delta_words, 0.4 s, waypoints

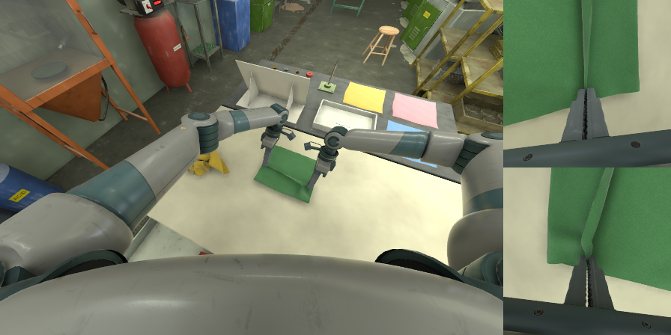R 272 706 341, -14 95 -28, 41 31 86, 4. L 69 708 466, -14 95 -28, -41 -31 -86, 3. Base. Head 0 58. Camera 1558, 0 85 53, 100 0 0

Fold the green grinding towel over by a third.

R right 5 up 3 away 10 tipaway 1 tipright 1 open 30 L right 4 up 2 away 9 tipaway 2 tipright 1 open 25 B500500500
